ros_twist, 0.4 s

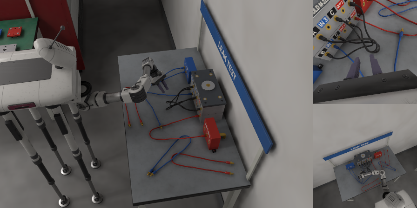R 775 119 124, 44 -53 -73, -78 -62 -1, 29. Base. Camera 513 -1250 1621, 9 64 -76, 99 -16 -2

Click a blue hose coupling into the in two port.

twist: {linear: {x: -0.151, y: -0.238, z: -0.034}, angular: {x: 0.08, y: 0.05, z: -0.99}}
gripper: {position: 0.029}
cmd_vel: {linear: {x: 0.000, y: 0.000}, angular: {z: 0.000}}
